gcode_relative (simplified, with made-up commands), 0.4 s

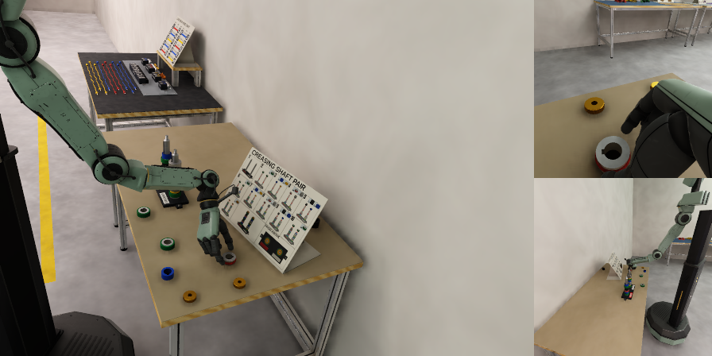R 599 159 32, 51 -9 -85, -17 -98 0, 38, tips 20 17 149, 20 96 150, 8 52 90, -14 49 79. Base. Camera 743 -841 947, -4 86 -51, 98 12 13

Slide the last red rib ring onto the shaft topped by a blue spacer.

G91 G1 X7.0 Y-1.6 Z-11.0 A0.0 B0.0 C0.0 S28.1
M100 (thumb) -0.1 4.1 0.0
M100 (index) 0.0 -5.7 0.0
